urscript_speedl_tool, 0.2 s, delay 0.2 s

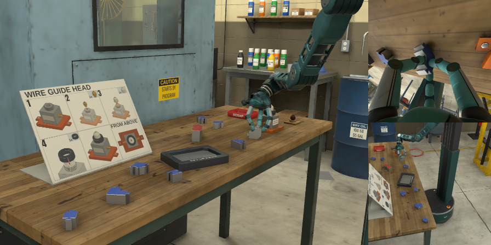R 327 419 1669, -11 92 -38, 96 20 20, 20, tips 0 -22 152, 6 3 152, -22 13 152. Base. Camera 460, 0 23 97, 100 -2 0

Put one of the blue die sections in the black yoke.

speedl(in_tool([-0.018, -0.010, -0.008, -0.26, 0.42, 0.01]), a=5)
rq_move(248)
set_thumb([0.000, 0.011, -0.006])
set_index([-0.008, -0.002, -0.003])
set_middle([0.011, -0.010, -0.006])
set_base([0.000, 0.000, 0.00])
